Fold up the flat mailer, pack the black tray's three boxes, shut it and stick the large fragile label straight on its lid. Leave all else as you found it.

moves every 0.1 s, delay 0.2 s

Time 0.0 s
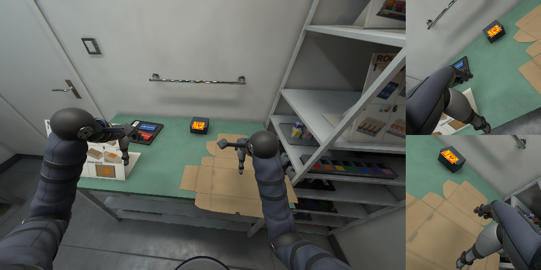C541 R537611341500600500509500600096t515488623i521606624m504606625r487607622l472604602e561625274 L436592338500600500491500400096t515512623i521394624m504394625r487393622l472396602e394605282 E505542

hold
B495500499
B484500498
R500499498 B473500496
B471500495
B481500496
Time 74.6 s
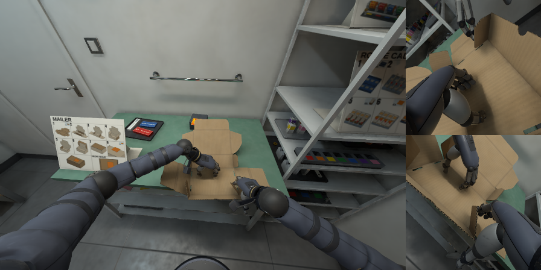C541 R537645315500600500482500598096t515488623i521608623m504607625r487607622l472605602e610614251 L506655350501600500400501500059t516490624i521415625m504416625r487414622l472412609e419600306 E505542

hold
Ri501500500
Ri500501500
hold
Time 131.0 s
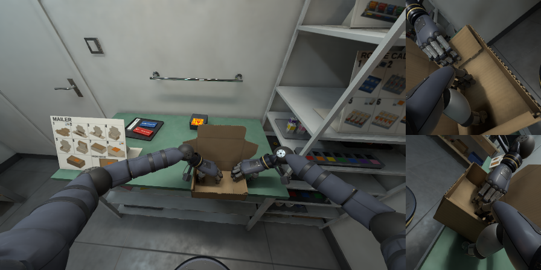C541 R549650340486599501401486506056t515517624i521587625m504590625r487587622l473586609e615595274 L508655341501600501400501507063t516492624i521415626m504415625r488414622l473412609e416596307 E505542

R501499502t500503499i500492500m500497500r500499500l500498500
Rm500497500l500498500
Rt500503500i500492500r500499500l500497500
R501500501t500502500m500498500r500499500
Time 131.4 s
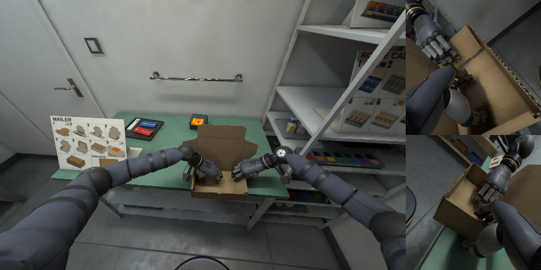C541 R549650340486599501401486506048t515522624i521583625m504586625r488586622l473582609e616594274 L508655341501600501400501507063t516492624i521415626m504415625r488414622l473412609e416596307 E505542

Rt500503500i500492500m500498500r500499500
R501499502t500504499i499491499m500497500r500499500l500498500
Rt500505499i499491499m500497500r500499500l500498500
Rt500506499i500491499m500497500r500498500l500498500
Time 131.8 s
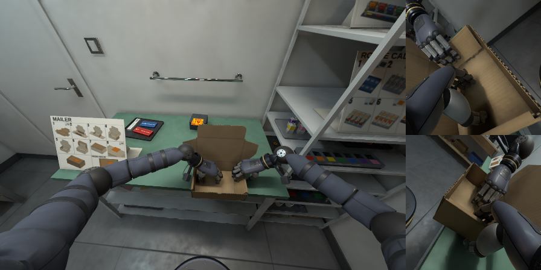C541 R549649340486599501401486506042t515525623i521580626m504584625r488585622l473580609e616594274 L508655341501600501400501507063t516492624i521415626m504415625r488414622l473412609e416596307 E505542

Rt500506499i500491499m500496499l500498500
Rt501507499i500490499m500496500r500498500l500497500
Rt501507499i500489499m500496500r500498500l500497500
Rt501507499i500489499m500496500r500498500l500497500
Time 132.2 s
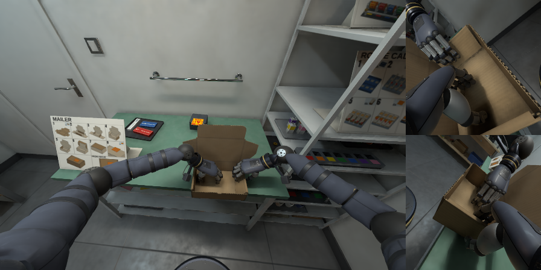C541 R549649340486599501401486506031t516531622i521576625m504579625r488583622l473577609e616594274 L508655341501600501400501507063t516492624i521415626m504415625r488414622l473412609e416596307 E505542

Rt500507498i500489498m500496499r500498500l500497500
Rt500507498i499489498m500495499r500498500l500496500
Rt500507498i499489498m500495500r500497500l500496500
Rt501508498i499488498m500496500
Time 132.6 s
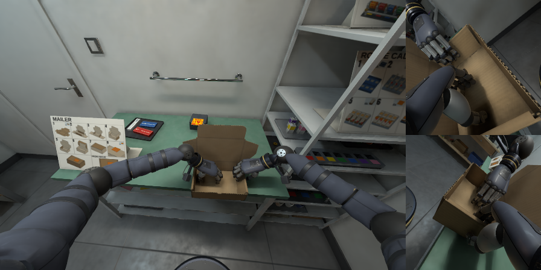C541 R549649340486599501401486506020t516538621i521571625m504575624r488581622l473574609e616594274 L508655341501600501400501507063t516492624i521415626m504415625r488414622l473412609e416596307 E505542

Rt501509497i500487497m500496500r500497500l500497500
Rt501511496i500486496m500496499r500497500l500497500
Rt501513495i500485496m500496499r500497500
Rt501514495i499484496m500496499r500497499
Rt501515494i499484496r500496499
Rt502516494i499483496m500495499l500499500
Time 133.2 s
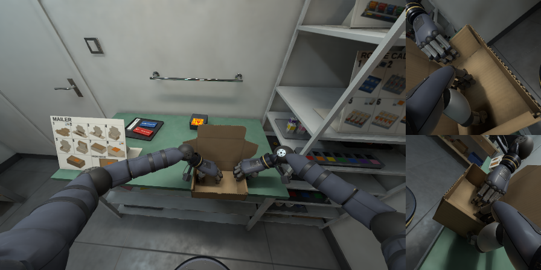C541 R549649340486599501401486506015t516539621i521569625m504571624r488576621l473568609e616594274 L508655341501600501400501507063t516492624i521415626m504415625r488414622l473412609e416596307 E505542

Rt502517493i499482495
Rt502518492i499481495m500494499r500498500
Rt502520491i499480494m500494498r500498500l500498500
hold
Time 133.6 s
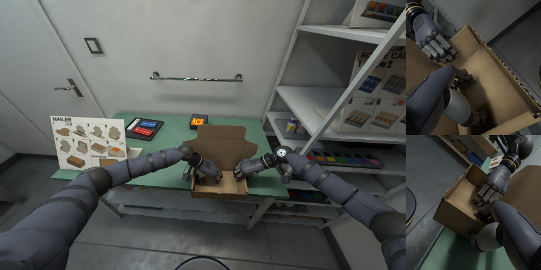C541 R549649340486599501401486506015t516540622i521569626m504570625r488572621l473568609e616594274 L508655341501600501400501507063t516492624i521415626m504415625r488414622l473412609e416596307 E505542

Ri500480494m500494498r500498500
hold
hold
Rt503521490i499480494m500494498r500498500l500498500
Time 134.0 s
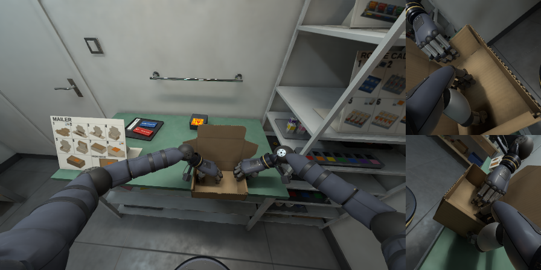C541 R549649340486599501401486506014t516540622i521568626m504569624r488570621l473568609e616594274 L508655341501600501400501507063t516492624i521415626m504415625r488414622l473412609e416596307 E505542

hold
hold
hold
hold
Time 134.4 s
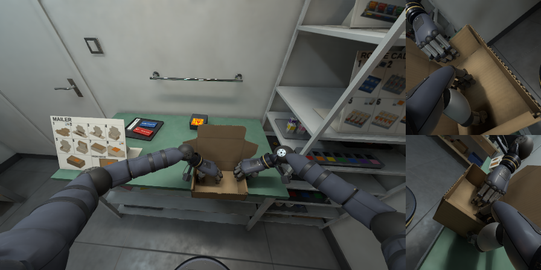C541 R549649340486599501401486506013t516540622i521568626m504569624r488569621l472567609e616594274 L508655341501600501400501507063t516492624i521415626m504415625r488414622l473412609e416596308 E505542

hold
hold
hold
hold
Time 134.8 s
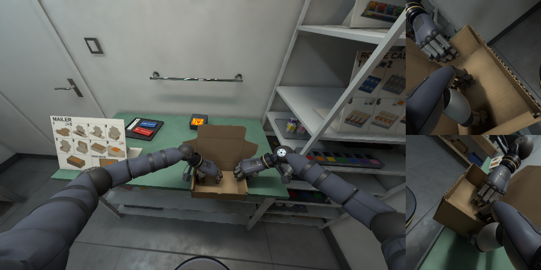C541 R549649340486599501401486505012t516540622i521567626m504568624r488569621l472567609e616594274 L508655341501600501400501507063t516492624i521415626m504415625r488414622l473412609e416596308 E505542

hold
R500505502t501511496i500490498m500497500
R500508502t500499500i500501500m500501500l500501500
R500511501t500498500i500502500m500502500r500502500l500502500
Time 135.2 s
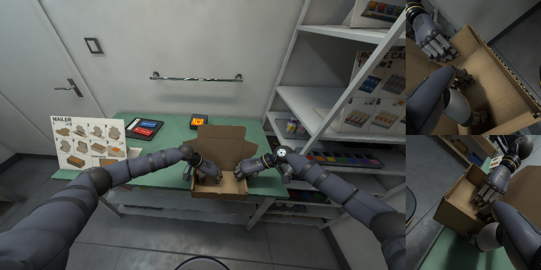C541 R549649340486599501401486505012t516540622i521567626m504568624r488569621l472567609e616594274 L508655341501600501400501507063t516492624i521415626m504415625r488414622l473412609e416596308 E505542

R500514501t500499500
R500514501
R500512501
Ri500498500m500499500
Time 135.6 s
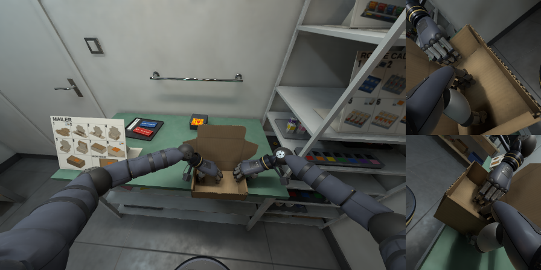C541 R549652340486599501401486506018t516538622i521571626m504571624r488571621l473569609e615595274 L508655341501600501400501507063t516492624i521415626m504415625r488414622l473412609e416596307 E505542

Ri500497500l500499500
Rm500498500r500499500
Rt500502499i500496499
Rt499497501i500493498m501500500r500497501
Rt500508498i500488497m501497500r500494501
Rt502519493i499483496m500494499r500498500l500498500
Rt503524489i499482495m500493498r500496499
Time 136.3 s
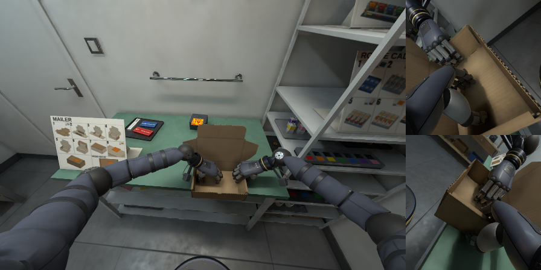C541 R548654341486599501401486505019t516536622i521570626m504571625r488570621l473569609e614596274 L508655341501600501400501507063t516492624i521415626m504415625r488414622l473412609e416596308 E505542

Rr500495499
Rt503523490i499482495m500494498r500496499l500498499
Rt503521490l500497499
Rt503521490r500496499
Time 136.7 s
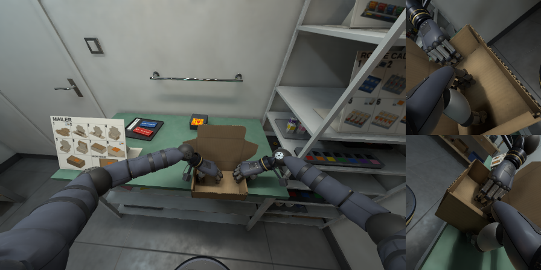C541 R549654340486599501401486505012t516540622i521566625m504567624r487567621l473567609e614596274 L508655341501600501400501507063t516492624i521415626m504415625r488414622l473412609e416596308 E505542

hold
Rt503522490m500496499
R499503501
hold
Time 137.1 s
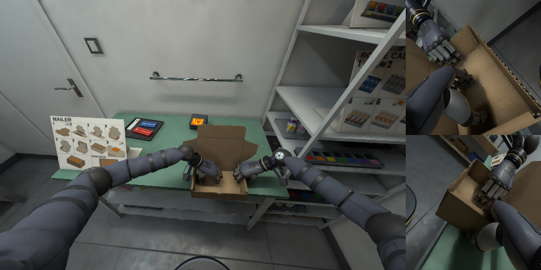C541 R549654340486599501401486506008t516541621i520564625m504565623r487565621l472566609e614596274 L508655341501600501400501507063t516492624i521415626m504415625r488414622l473412609e416596308 E505542

hold
Rt503521490i500486496m500497500r500498500
hold
hold
Rt504522489m500497499r501497499
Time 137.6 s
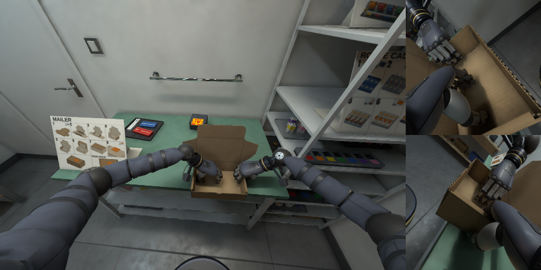C541 R549654340486599501401486506006t516542621i521562625m504564624r487564621l473565609e614596274 L508655341501600501400501507063t516493624i521415626m504415625r488414622l473412609e415596308 E505542

hold
Lt499495500r500506500l500506500
Lt499490500i500503500m500501500
Lt499486500i499506500m500503500
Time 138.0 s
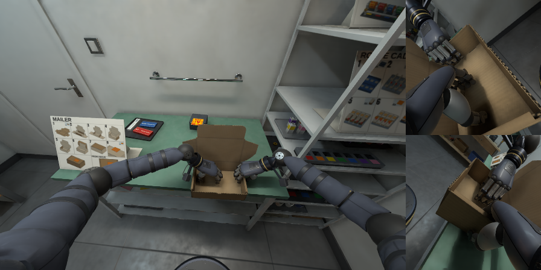C541 R549654340486599501401486506004t516543621i521561625m504563624r488563621l473565609e614596273 L508655341501600501400501507063t516493624i521415626m504415625r488415622l473413609e415596307 E505542

Lt499485500
L498508500
L505493501499499501500
L511473501t500488499i500507500m500503500r500502500l500502500
